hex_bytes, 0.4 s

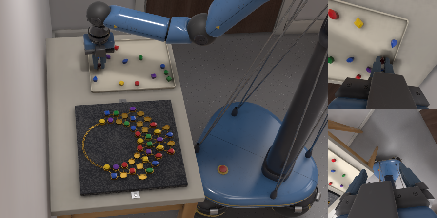R 83 1246 1545, 0 100 0, 44 0 90, 94. L -97 1365 1249, 0 100 0, -98 0 -18, 13. Base. Camera 1387, 7 79 62, 100 -9 0

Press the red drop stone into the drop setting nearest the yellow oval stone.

8008008008008008000008547D16E5801800872FFF800800800
